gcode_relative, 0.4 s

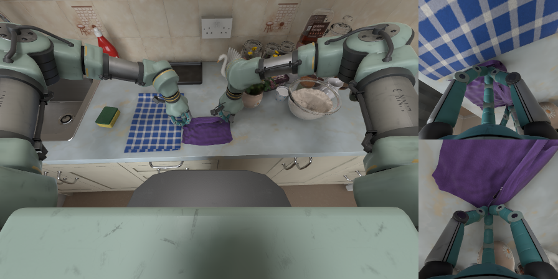R 512 -78 946, 6 6 -100, 98 17 7, 1, tips 0 -7 146, 8 5 147, -7 5 147. L 500 108 938, 3 -14 -99, 99 17 1, 0, tips 0 5 148, 7 -4 147, -6 -2 149. Base. Head 0 60. Camera 94 0 1486, 50 0 -87, 0 -100 0

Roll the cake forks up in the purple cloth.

T1 G91 G1 X-5.6 Y0.3 Z-6.2 A0.0 B0.0 C0.0 S50.2
T2 G91 G1 X-1.3 Y-1.1 Z-4.5 A0.0 B0.0 C0.0 S56.6
